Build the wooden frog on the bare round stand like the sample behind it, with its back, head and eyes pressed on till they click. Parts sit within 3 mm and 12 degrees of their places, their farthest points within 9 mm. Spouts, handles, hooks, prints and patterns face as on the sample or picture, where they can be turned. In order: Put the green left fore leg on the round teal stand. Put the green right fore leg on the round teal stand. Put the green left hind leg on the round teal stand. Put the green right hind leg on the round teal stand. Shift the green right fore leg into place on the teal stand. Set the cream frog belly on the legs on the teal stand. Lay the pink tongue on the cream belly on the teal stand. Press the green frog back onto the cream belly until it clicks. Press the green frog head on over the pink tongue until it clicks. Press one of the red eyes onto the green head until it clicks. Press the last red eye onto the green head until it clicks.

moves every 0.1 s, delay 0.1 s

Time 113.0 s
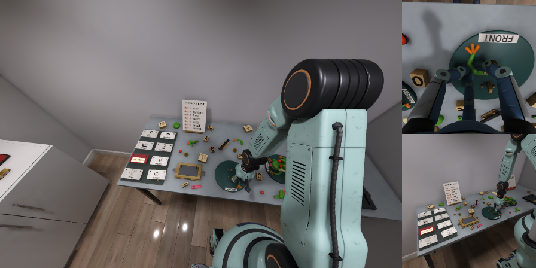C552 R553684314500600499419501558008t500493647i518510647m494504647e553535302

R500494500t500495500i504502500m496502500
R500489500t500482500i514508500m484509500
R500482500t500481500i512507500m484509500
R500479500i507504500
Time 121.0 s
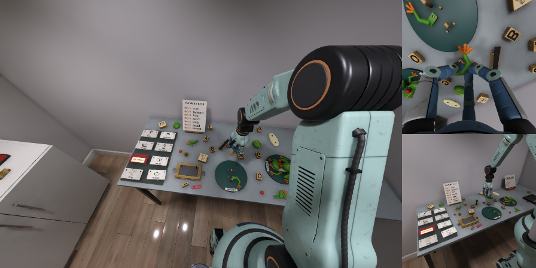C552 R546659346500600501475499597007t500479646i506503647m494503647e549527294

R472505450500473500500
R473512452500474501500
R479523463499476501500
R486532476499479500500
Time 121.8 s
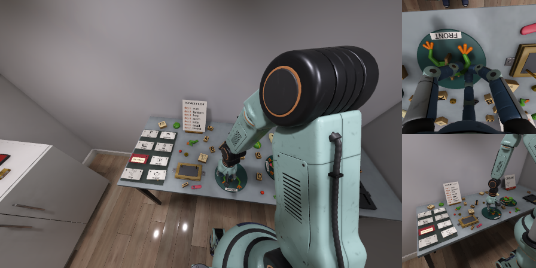C552 R530676317500600500422500563007t500479646i506503647m494503647e537529295

R500507500
hold
hold
hold
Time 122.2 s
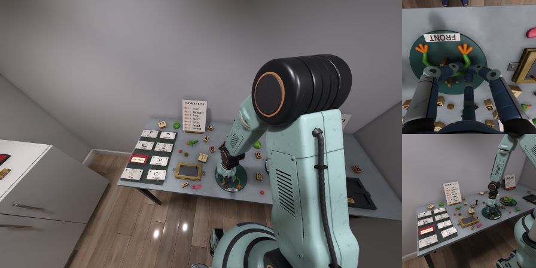C552 R530680317499600500422499562007t500479646i506503647m494503647e536532298

R501502501
R501504501
R501505501
R500506500
R500506500500499501500
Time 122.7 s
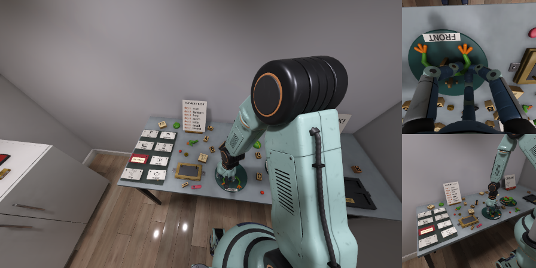C552 R530681317499600500422499562007t500479646i506503647m494503647e536534299

R500505500
R500504500500500500500
R500504500m508495495
hold
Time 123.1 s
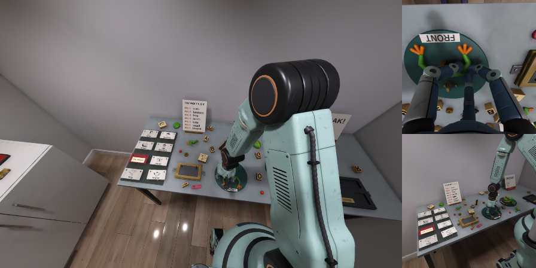C552 R530683317499600500421499562007t500480646i506503647m494504647e536535301

hold
hold
Rt500503499i494497497m506496497
R500500500t500501500i498499499m502499499
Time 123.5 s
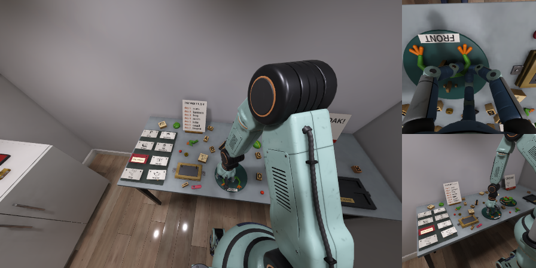C552 R530684317499600500421499562006t500480646i506503647m494504647e536536301

R500499500t500499500i501500500m499500500
R500498500t500497500i503501500m497501500
R500494500t500495500i504502500m496502500
R500489500t500487500i516510500m482510499
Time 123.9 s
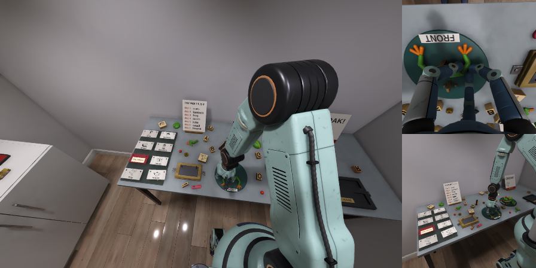C552 R530683317499600500421499562010t500478646i507504647m492505647e536535301

R500482500t500491500m485509499
R501479500t500498500
R501486499t500505500m496502500
R500495500
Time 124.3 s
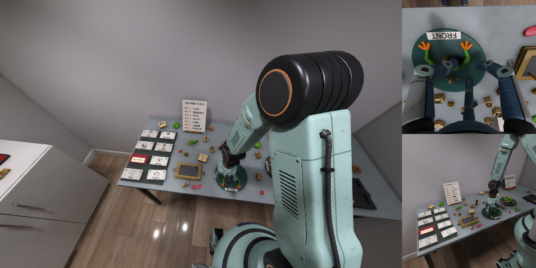C552 R530676317499600501421499562039t500469646i522513647m478513646e537530295

hold
hold
R500492500t500494500i505503499m495503500
R499482502500498500500
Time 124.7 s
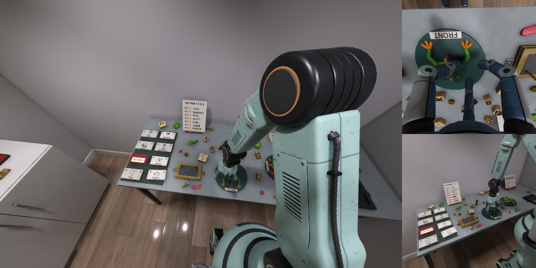C552 R530675317499600500421499562038t500473646i523514647m477514647e538529294

R493472509500491500500
R486466518500484500500
R477473530500477500500
R470484541500472500500
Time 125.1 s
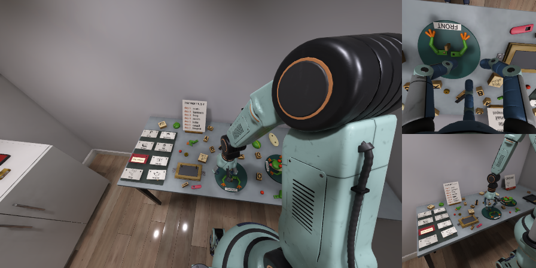C552 R527664322499600500414499551049t500467646i528516646m472516647e538522286

R466494547500470499500
R465499547500470499500
R465500546500470500500
R465500547501470500500
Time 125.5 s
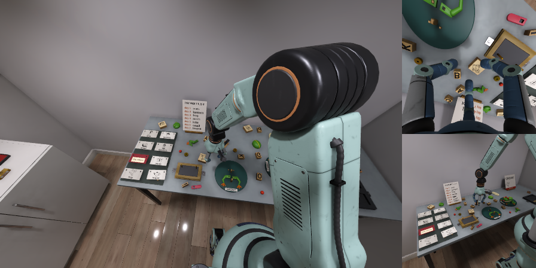C552 R513660340500600499400500509049t500467646i528516646m472516647e532528292

R465500546501471500500
R465501547501470501500
R465503547501470501500
R467507545501471500500
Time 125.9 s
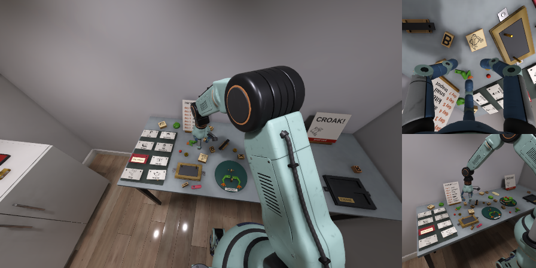C552 R498660361500600499407500464049t500467646i528517646m472516647e524540301

R471516538501473500500
R478526529501476500500
R488530518501484501500
R495530509501491501500
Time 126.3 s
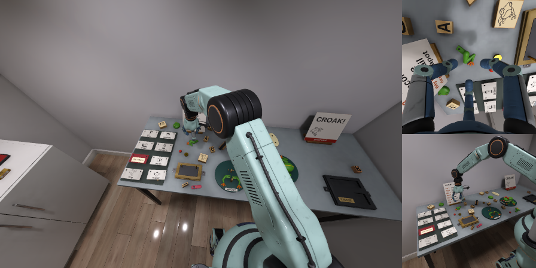C552 R485666377501600499429500430049t500467646i528517646m472516647e517559310

R499523503
R500515501
R500507500501500500500
hold
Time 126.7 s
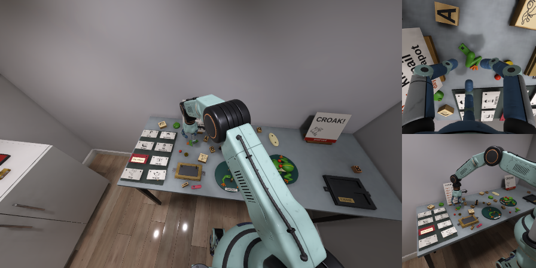C552 R484676380500600499435500424049t500467646i528517646m472516647e515567314

hold
hold
Rt500512501i506503500m494503500
hold
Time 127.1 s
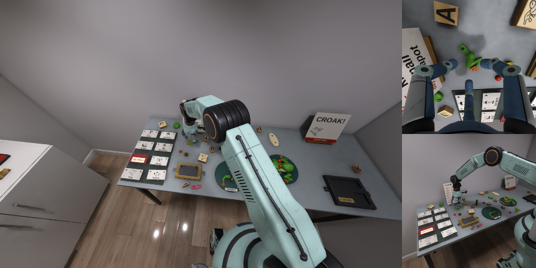C552 R484677380500600500435500424049t500468646i529517646m472517647e515567314

Rt500513500
hold
hold
Rt500501500
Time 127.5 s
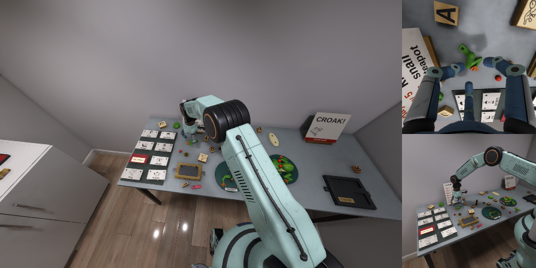C552 R484677380500600500435500424048t500483647i534520646m466519647e515567314

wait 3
R502508502
R503516503
R503520503
R502519502
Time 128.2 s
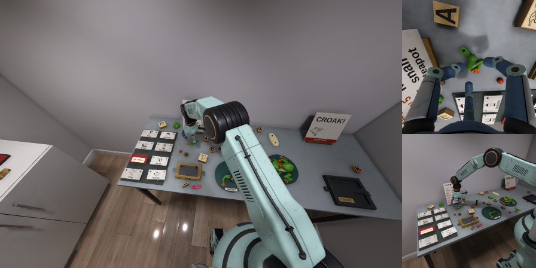C552 R485680380500600500435500424048t500483647i534520646m466519647e515570315

R501515501
R500508500
R500504499
hold
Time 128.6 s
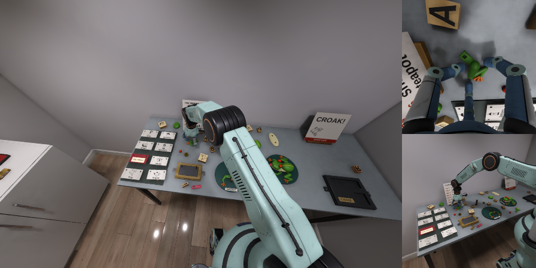C552 R485687381500600500435500424048t500483647i534520646m466519647e515574316

hold
R500500500t500505500i496498500m504498500
hold
Rt500505500i496498500m504498500
Rt500505500i496498500m504498500
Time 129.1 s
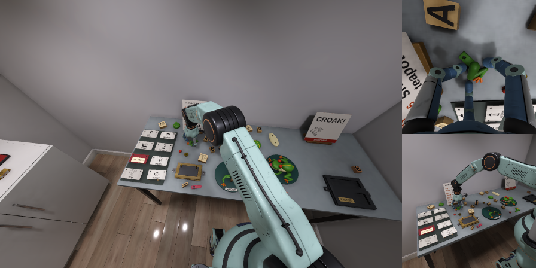C552 R485687381500600500435500424042t500487647i532518646m468518647e515574316

Rt500505500i496498500m504498500
Rt500505500i496498500m504498500
Rt500505500i496498500m504497500
Rt500502500i499499500m504497500
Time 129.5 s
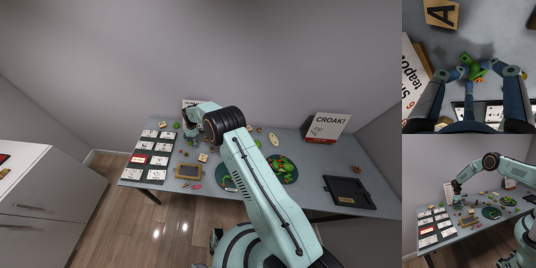C552 R485687381500600500435500424031t500492647i527516646m473516647e515574316

Rt500502498i498499499m502499499
Rt500505497i494496498m506497498
Rt500508495i490494496m510495496
Rt500506497i492495497m507496497
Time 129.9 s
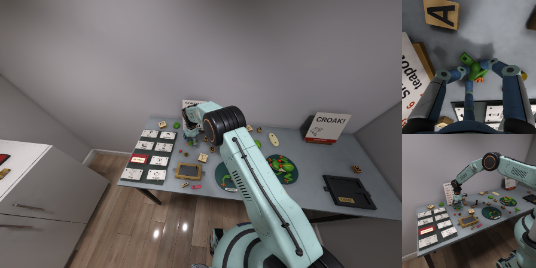C552 R485687381500600500435500424028t500494646i527516646m474515647e515574316

hold
hold
R500492500m507496498
R500482500500501500500
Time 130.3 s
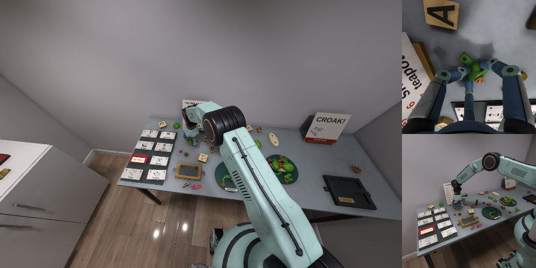C552 R485687381500600500435500424028t500495646i527515646m475515646e515574316

R501469499500507500500i491495497
R503460498500515500500t500506497m508495497
R506461495500525500500
R509467492500533500500
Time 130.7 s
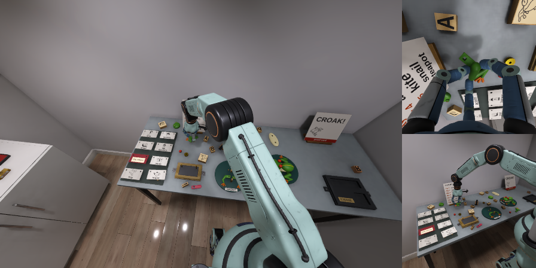C552 R486672380500600501423500436028t500495646i526515646m475515646e516565313

R514472488499537500500i490494497m509495497
R519478484499538500500t500507496i489493496m510494496
R522485482500538500500
R524491480500538500500
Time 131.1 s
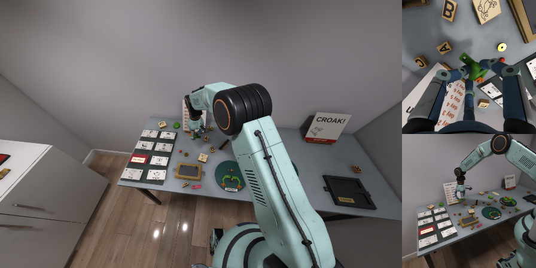C552 R493661374500600500401500486027t500495646i526515646m475515646e520552308

R525496479499538500500
R525499478499537500500
R526500478500538500500
R526500479500537500500
